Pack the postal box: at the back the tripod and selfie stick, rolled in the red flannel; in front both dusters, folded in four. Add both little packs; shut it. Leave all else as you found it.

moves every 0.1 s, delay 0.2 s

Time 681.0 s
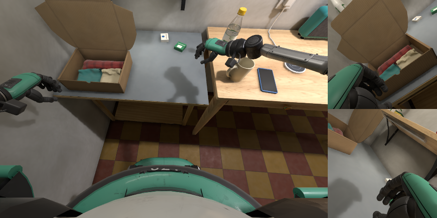C563 R546607372471592526432461562020t515529624i521564625m504564625r488565622l473567610e612543275 L404594310501597524492524403019t515470624i521436625m504436625r487436622l472434609e382536195 E500555

L485505470
L485505470500500499500
L485504472501500500500e512464491
L489503483e508479495
Le502493499
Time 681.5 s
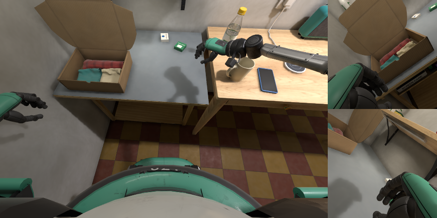C563 R546607372471592526432461562020t515529624i521564625m504564625r488565622l473567610e612543275 L396596294502597525493525404019t515470624i521436625m504436625r487436622l472434609e391522182 E500555

hold
L500500500
hold
hold
hold
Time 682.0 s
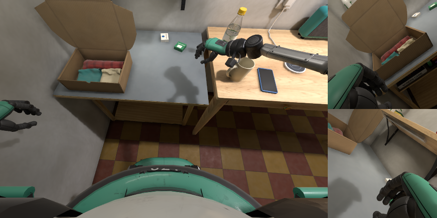C563 R546607372471592526432461562020t515529624i521564625m504564625r488565622l473567610e612543275 L393597290502597526493526404019t515470624i521436625m504436625r487436622l472434609e393517180 E500555

R498500499
R495501497498499500500
R490502493496498500500
R486503490495497500500e497502503
R481505486493496500500e496503503
